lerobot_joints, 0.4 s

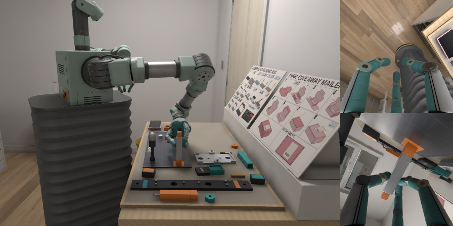R joints 98 25 -145 113 -124 136 -118, 285 -376 103, -52 -81 -29, 84 -55 2, 14, tips 0 -22 145, 2 11 141, -7 11 142. L joints 116 75 -105 128 -117 114 -29, 354 359 202, 0 0 -100, 72 -69 0, 32, tips 0 24 147, 21 -12 146, -21 -12 147. Torso joints 425. Base. Camera -219 -1090 455, 52 82 -25, 85 -53 1
{"right_j1.pos": 98.0, "right_j2.pos": 25.5, "right_j3.pos": -145.2, "right_j4.pos": 112.7, "right_j5.pos": -123.5, "right_j6.pos": 135.6, "right_j7.pos": -117.5, "right_grip.pos": 10, "right_thumb_x.pos": 0.0, "right_thumb_y.pos": -21.8, "right_thumb_z.pos": 145.2, "right_index_x.pos": 2.4, "right_index_y.pos": 10.6, "right_index_z.pos": 140.6, "right_middle_x.pos": -7.3, "right_middle_y.pos": 10.8, "right_middle_z.pos": 142.5, "left_j1.pos": 115.8, "left_j2.pos": 74.6, "left_j3.pos": -105.1, "left_j4.pos": 127.9, "left_j5.pos": -116.9, "left_j6.pos": 114.4, "left_j7.pos": -28.7, "left_grip.pos": 23, "left_thumb_x.pos": 0.0, "left_thumb_y.pos": 24.1, "left_thumb_z.pos": 146.6, "left_index_x.pos": 20.8, "left_index_y.pos": -11.8, "left_index_z.pos": 146.3, "left_middle_x.pos": -21.4, "left_middle_y.pos": -12.3, "left_middle_z.pos": 147.0, "t1.pos": 425.0, "forward.pos": 0.0, "left.pos": 0.0, "turn_left.pos": 0.0}

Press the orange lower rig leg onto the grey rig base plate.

{"right_j1.pos": 98.8, "right_j2.pos": 25.6, "right_j3.pos": -145.4, "right_j4.pos": 113.1, "right_j5.pos": -123.4, "right_j6.pos": 135.9, "right_j7.pos": -118.1, "right_grip.pos": 14, "right_thumb_x.pos": 0.0, "right_thumb_y.pos": -25.5, "right_thumb_z.pos": 145.4, "right_index_x.pos": 4.7, "right_index_y.pos": 12.2, "right_index_z.pos": 141.2, "right_middle_x.pos": -10.0, "right_middle_y.pos": 12.6, "right_middle_z.pos": 142.9, "left_j1.pos": 115.7, "left_j2.pos": 74.6, "left_j3.pos": -105.1, "left_j4.pos": 127.9, "left_j5.pos": -116.9, "left_j6.pos": 114.3, "left_j7.pos": -28.6, "left_grip.pos": 23, "left_thumb_x.pos": 0.0, "left_thumb_y.pos": 24.1, "left_thumb_z.pos": 146.6, "left_index_x.pos": 20.6, "left_index_y.pos": -11.9, "left_index_z.pos": 146.3, "left_middle_x.pos": -21.2, "left_middle_y.pos": -12.3, "left_middle_z.pos": 147.0, "t1.pos": 425.3, "forward.pos": 0.0, "left.pos": 0.0, "turn_left.pos": 0.0}
